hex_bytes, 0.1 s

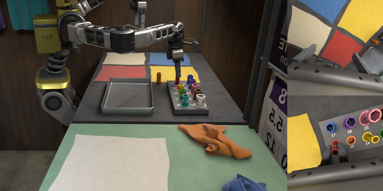R 165 430 1176, 14 99 0, 1 0 -100, 19. L -20 264 1487, 0 100 0, 27 0 -96, 110. Base. Camera 507, 1 42 91, 100 -1 0

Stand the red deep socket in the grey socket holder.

7EE80E810800800800FF4800800800800800800000800800800
